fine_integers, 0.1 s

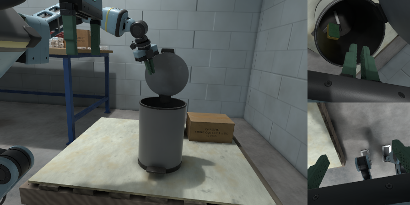R 467 89 737, 0 0 -100, 0 -100 0, 110. L 560 625 644, 27 27 -92, 75 54 38, 9. Camera 676 -361 737, -10 96 -25, 99 11 4
46694,8860,73670,-31415,-7,1,11000,55952,62541,64419,13323,26523,5575,889

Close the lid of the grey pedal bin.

46710,8842,73672,-31417,-5,-10,11000,54061,64963,68777,13237,26444,5480,0
